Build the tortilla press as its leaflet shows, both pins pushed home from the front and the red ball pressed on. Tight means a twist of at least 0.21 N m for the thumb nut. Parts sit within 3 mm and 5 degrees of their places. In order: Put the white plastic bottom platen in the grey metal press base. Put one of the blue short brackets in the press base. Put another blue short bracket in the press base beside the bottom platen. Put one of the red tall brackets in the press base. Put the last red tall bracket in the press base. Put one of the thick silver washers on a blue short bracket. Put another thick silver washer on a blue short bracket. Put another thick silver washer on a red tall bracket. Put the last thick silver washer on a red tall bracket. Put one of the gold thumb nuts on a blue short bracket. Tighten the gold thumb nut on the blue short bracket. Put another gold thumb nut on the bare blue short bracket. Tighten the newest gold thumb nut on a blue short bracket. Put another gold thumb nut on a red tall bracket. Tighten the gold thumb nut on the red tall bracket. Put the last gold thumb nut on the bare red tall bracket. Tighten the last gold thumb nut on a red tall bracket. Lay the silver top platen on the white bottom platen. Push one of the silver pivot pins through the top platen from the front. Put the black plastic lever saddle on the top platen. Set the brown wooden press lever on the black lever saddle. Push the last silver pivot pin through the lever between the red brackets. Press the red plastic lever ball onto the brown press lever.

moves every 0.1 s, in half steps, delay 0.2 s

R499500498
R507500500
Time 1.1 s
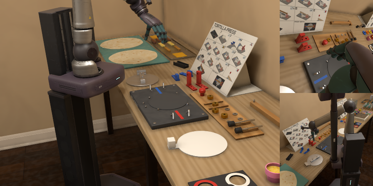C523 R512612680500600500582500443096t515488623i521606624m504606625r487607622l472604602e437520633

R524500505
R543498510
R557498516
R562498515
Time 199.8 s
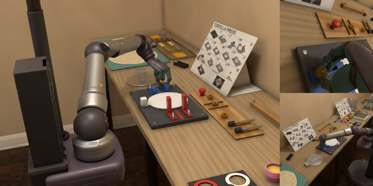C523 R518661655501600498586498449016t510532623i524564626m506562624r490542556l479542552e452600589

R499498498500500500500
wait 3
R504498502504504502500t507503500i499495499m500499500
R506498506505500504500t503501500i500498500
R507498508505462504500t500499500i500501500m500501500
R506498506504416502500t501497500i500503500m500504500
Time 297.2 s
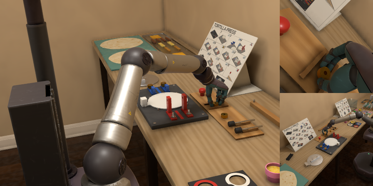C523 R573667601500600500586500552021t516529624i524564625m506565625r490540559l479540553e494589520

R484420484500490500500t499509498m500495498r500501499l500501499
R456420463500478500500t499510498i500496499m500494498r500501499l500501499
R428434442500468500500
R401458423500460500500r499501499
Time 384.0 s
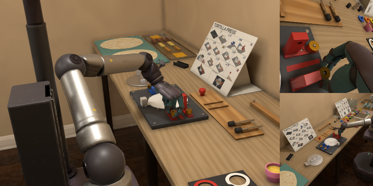C523 R525660572500600500587500450019t514530624i524564625m506565625r490542556l478541551e440591519

R501496497500482500500t499497500i500503500m501503500
R501498497500438500500t499496500i500505500m500505500e482460460
R499498498500400500500i500504500m500504500
R498498497500384500500i500502500m500502500
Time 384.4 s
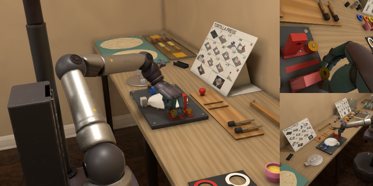C523 R525660572500600500588500453025t514526625i524566625m507567625r490542556l478541551e439589517

R499498498500378500500
R499500498500378500500t500499500r500499502l500499501
R499500498502386499500t501499500r500499506l501497503
R497500499502398499500i500501500l501498505
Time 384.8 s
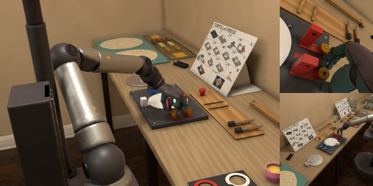C523 R525660571500600499600500509029t514525624i524569625m506570625r490542556l478541551e441576506

R497498499502408499500t501506500i500496500m500495500r500499508l501499507
R497496499502430499500t500505500r500500505
R499494498503452501500t500505500m500495500
R499494498503478501500t500504499i499499500
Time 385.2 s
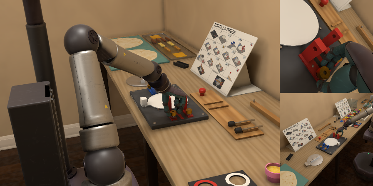C523 R525661571500600499575501567028t515525624i524568625m506569625r490540563l479539556e460562492

R499496498503500501500t502519494i498492498m499492497r500500498l500500499
R497498499502528499500t503531487i498485495m499486493r500500497l500500497
R499498498500556500500t503531487i498485495
R500498500500576500500t503529488i498485495m500487494r500500497l501501497
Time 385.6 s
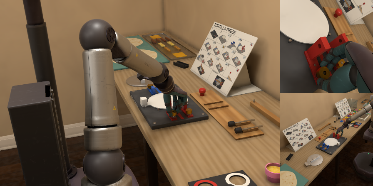C523 R525660571500600500560500580021t515529624i524565625m506564625r490540565l479539559e470559487

R500496500500596500500t504527489m500488495r500500497
R500496500501610497500t504525491i497487496m500489496l501501498
R500496500501620497500t504523491i497489496m500490496r500500497l500500498
R500496500501624497500t503521493i498490497m500491497l500500498
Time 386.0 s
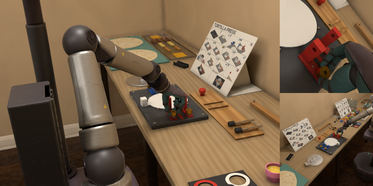C523 R525660571499600500586501552018t514531624i525564625m506563624r490540561l479540555e453565495

R502496499502626499500t503518494i499491497m500492497r500501497l500500498
R502496499500624500500t503514496i499493498m500494498
R501496497499594498500t501506499i499497500m500497499r499500500l500500501
Rt501499500i499501500m500501500r500499502
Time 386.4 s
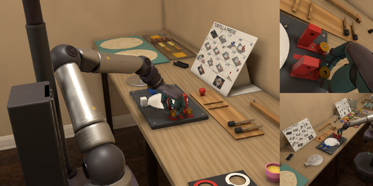C523 R525660571500600501599500483019t513530624i524564625m506564625r490541558l479540553e439582511

R501496497500488500500t501498500i500503500m500503500
R501496497500432500500t501496500i500505500m500505500
R499498498500394500500
R498498497500378500500i500501500m500502500
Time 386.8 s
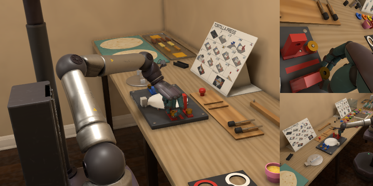C523 R525660572501600500585500448023t513528624i524566625m506565625r490540559l479540554e440591519

R498500497500376500500t500498500
R499500498500376500500t501499500r500500502l500500502
R499500498502386499500t501499500i500501500m500501500r500501503
R499500498502398499500i500501500r500500504
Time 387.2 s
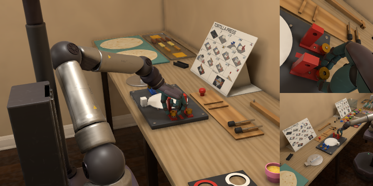C523 R525660571499600500599501511029t514525624i524569625m506569625r490540560l479540554e442575505

R499496498502412499500t501505500i500495500m500495500r500500505l500499505
R499494498502434499500i500495500m500495500
R499494498502456499500t500505500i500495500m500495500
R499496498502482499500t500503499i500499499m500499499l501500500
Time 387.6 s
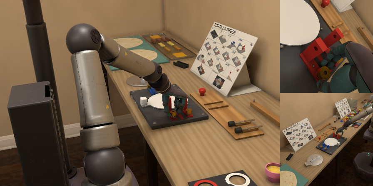C523 R525661571500600499573501568029t515525624i524569625m506569625r491540564l478540557e462561491

R499498498502502499500t501515495i499493498m500494497r500500498l501500498
R499498498501532502500t502526491i498488496m499489495r500500497l501500497
R499498498501558502500t503530488i498486495m499487494
R500498500500578500500t505533486i497484494m499486494r500500497l501500497
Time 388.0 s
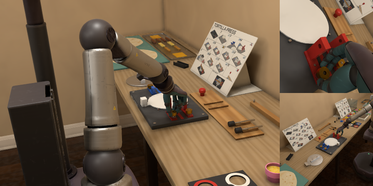C523 R525660571501600500560500580021t515528624i524565625m506564624r491540566l479539559e470559487

R500496500499596498500t505532486r499500497
R500496500501610497500t505530488i498485495l500500498
R500496500501622497500t505528488i498486495m500488495r500500497l500500498
R501496497501626497500t505526490i498487496m500490496l500500498
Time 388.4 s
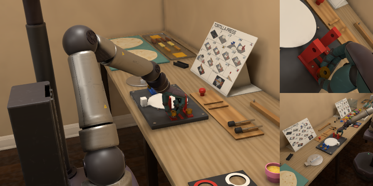C523 R525660571499600500587501550018t514530624i523564625m506563624r490540562l480539556e453565495

R502496499500626500500t505524491i498489496m500491496r500501497l500501498
R501496497500618500500t504522493i499489497m500491497l500501498
R501496497500584500500t504520493i499490497m500492497r500501498
R501496497499546498500t504519494r500501498l500501499
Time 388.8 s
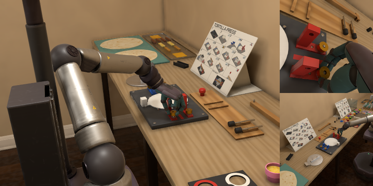C523 R525660571500600500598500480018t514530624i523564625m506563624r490540559l479539553e439582511

Rt504517494i498491497m499493497l500501499
Rr499501499l500501499
Rr499502499l500501499
Rt502514496i499493498m500494498r500501500
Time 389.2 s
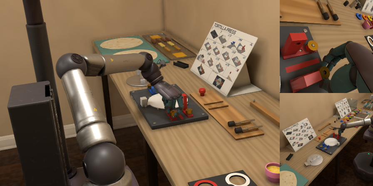C523 R525660571501600500584499446019t515530624i524564625m506564625r490541557l478541551e441590519

R501498497501506502500t501505499i500498499m500498499
R501496497501504502500t500499500i500501500m500501500r501499500l500499501
R501498497500468500500t500497500i500503500m500504500r500499500
R501498497500424500500t500497500i500504500m500504500
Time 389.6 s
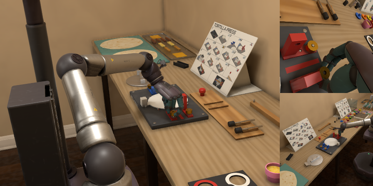C523 R525660571501600500584499445020t515529624i523565625m506563625r490543556l478542551e441591519

R499498498500390500500i500503500
R498498497500378500500i500501500
R496500498500374500500t500499500m500501500r500499502l501500502
R498500497500376500500
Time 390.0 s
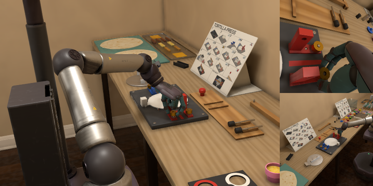C523 R525660571500600500597500475027t515525624i523568625m506568625r490542556l478541551e440583512

R499500498502386499500i500501500
R499500498502398499500t500499500m500501500r500500502l500500503
R497498499502412499500t500504501i500497501m500497501r500500508l500498506
R499494498502434499500
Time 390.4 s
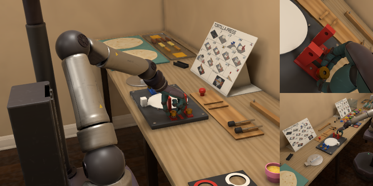C523 R525660571499600499589501546029t515525624i523568625m506568625r490541558l478541553e452566497

R499492498502458499500t500505500i500496500m500496500
R499494498502484499500t500503499i500499499m500500499
R497498499502506499500t501509497i500496498m500497498r500500499l501501499
R499500498501534502500t502516495i499493498m500495498r500500497l501501497
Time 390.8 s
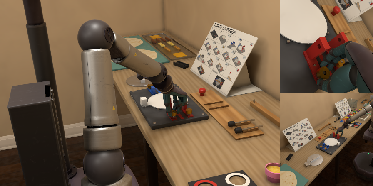C523 R525660571500600499560500580023t515527625i523566626m506565625r490541566l478539559e471558486

R499500498501560502500t502518495i499492498m500493498
R500498500500580500500t503523492i498489497m500491497r500500497l501500497
R500498500501598497500t504526490i498487496m500490496r500500497
R500496500501612497500t505528489i498486496m500489496l500500498
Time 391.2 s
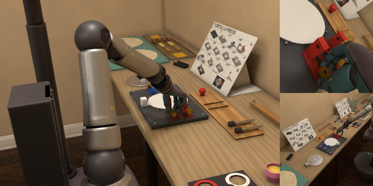C523 R525660571499600500572501570020t514530624i524564625m506564624r490541564l479540557e464560489

R500496500501622497500t505530488i498486495m499488495r500500497l500500498
R500496500502626499500l500500498
R500496500500626500500t505528489i498487495m500490495r499500497l500501498
R502498499500618500500t504519493i499491497m500493497r500500499
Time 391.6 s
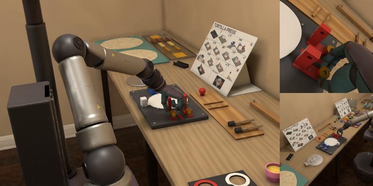C523 R525660571500600500600500507018t514530624i523564625m506563624r491540560l479540554e441577507

R501498497499586498500t501506498i500497499m500498499r500500501l500500501
R501498497499540498500t500499500i500501500m500501500
R501496497500476500500t500497500i500504500m500503500
R501496497500424500500t501496500i500504500m500504500
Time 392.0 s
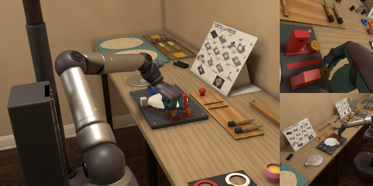C523 R525660572500600500587500450019t513529624i524564625m506563624r490540559l479540553e442588518

R501498497500390500500
R498498497500378500500i500501500m500501500
R499500498500374500500t501499500m500501500r500500502l500500502
R499500498500378500500i500501501m500501501r500501503l500499504
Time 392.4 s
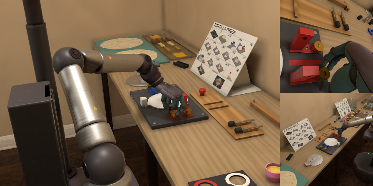C523 R525660572500600500598500478028t514525624i524568625m506568624r490540560l479540554e441582511

R499500498502388499500r500500504
R499498498502402499500m501501501r500500504l500500503
R499496498502416499500t501504501i500494500m501496501l500500502
R499494498502438499500m500495500
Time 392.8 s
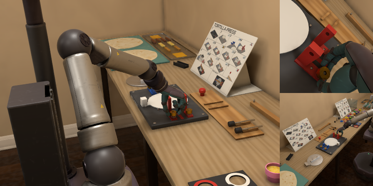C523 R525661571499600499588501548030t514524624i524569626m506569625r490541563l478539557e454565496

R499494498502462499500i500494500m500494500
R499496498502486499500t500502499i500498499m500498499
R499498498502508499500t500510497i499495498m500496498r500500499l501500499
R498500497501536502500t501517495i499492498m500493497r500500497l501501497
